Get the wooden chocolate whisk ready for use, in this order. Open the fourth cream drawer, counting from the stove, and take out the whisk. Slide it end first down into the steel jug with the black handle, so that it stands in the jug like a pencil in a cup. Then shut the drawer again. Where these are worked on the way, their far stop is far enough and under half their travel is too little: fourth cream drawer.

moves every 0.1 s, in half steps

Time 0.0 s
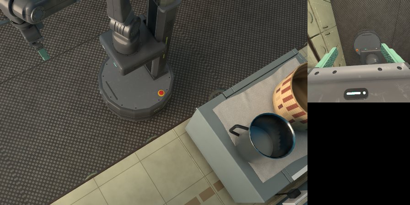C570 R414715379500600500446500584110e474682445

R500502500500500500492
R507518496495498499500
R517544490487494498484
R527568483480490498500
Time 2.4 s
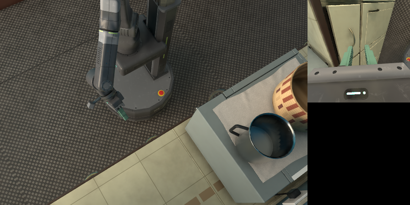C570 R487808342547576454453565559029e477687424

R580562466500502484500
R579564464499502487500
R578566462499502487500
R573564463498502489500
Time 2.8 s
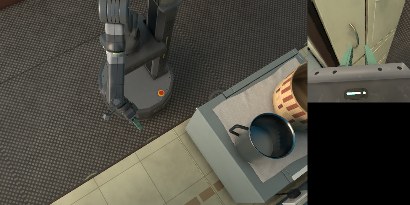C570 R504822335553571453460569560029e479695405

R563564462498502492500
R552558462500500496500
R541550463
R532540471
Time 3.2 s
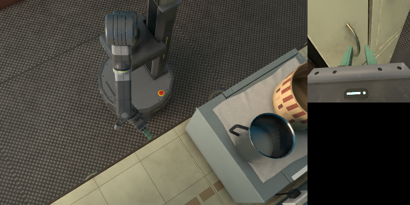C570 R515834327554570453462570560029e484705390

R524530481
R514516489
R506506494
hold
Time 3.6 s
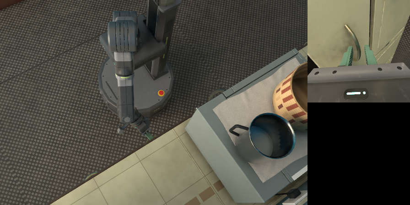C570 R518837324554569453462570560029e486708386

R498502501500500500471
hold
hold
hold
R499502503
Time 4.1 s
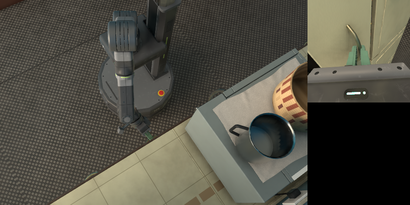C570 R518837324554569452462571560008e486708386

R499506505500500500500
hold
hold
R489506521
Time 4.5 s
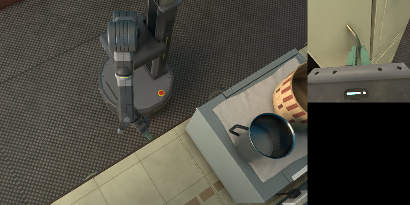C570 R518837324555569452462571559009e486708386

R478506537
R465506558
R456506574
R450506584
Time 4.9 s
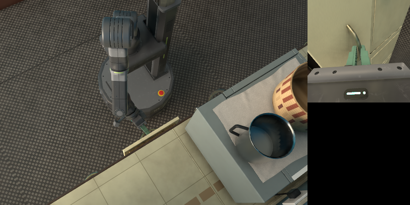C570 R511837334555569452463571559009e480706389

R444506590
R444506592
R444506592
R444504592
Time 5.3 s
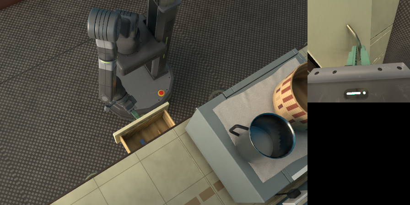C570 R499837353554569452462571559009e469703394

R445504594
R444504592
R447504590
R452504583
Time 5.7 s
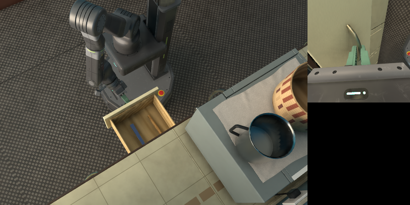C570 R489837370554569452462571559009e455702400

R457504575
R464504564
R473504552
R479504538
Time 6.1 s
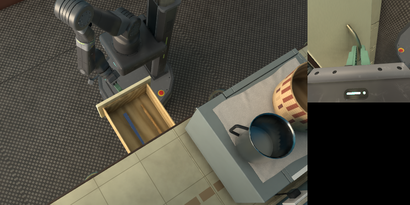C570 R479837386554569452462571559009e443703406

R487504529502500499520
R493504516
R500504507
hold
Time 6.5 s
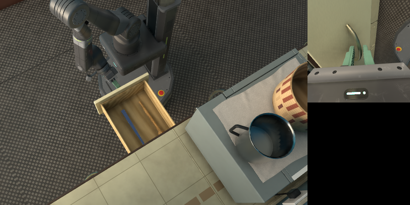C570 R476837390555569452463571559021e440703408

hold
hold
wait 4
R500504500
hold
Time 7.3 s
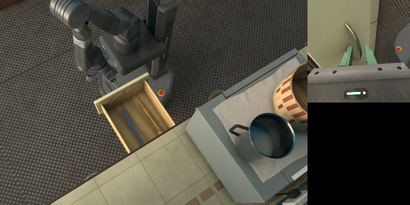C570 R477837390555569453463571560029e440703408

hold
hold
R485482514499498503500
R473460525500496504500
